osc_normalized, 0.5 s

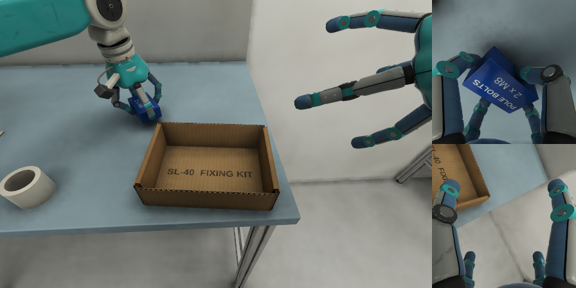R 377 -164 199, 67 35 -65, 47 -88 0, 126, tips 0 -73 123, 73 0 123, 0 73 123, -73 0 123. L 562 177 41, 11 -6 -99, -59 80 -11, 44, tips 0 27 122, 45 0 123, 0 -30 123, -42 0 123. Base. Head 0 46. Camera 157 -1 324, 70 0 -72, 0 -100 0

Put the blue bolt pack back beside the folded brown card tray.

[0.000, 0.000, 0.000, 0.000, 0.000, 0.000, -1.00, 0.000, 0.000, 0.000, 0.000, 0.000, 0.000, 0.000, 0.000, 0.000, 0.000, 0.000, 0.000, 0.016, -0.037, -0.104, 0.003, -0.001, -0.049, 0.53, 0.000, 0.000, 0.000, 0.000, 0.000, 0.000, 0.000, 0.000, 0.000, 0.000, 0.000, 0.000, 0.000, 0.000, 0.000, 0.000, 0.000]
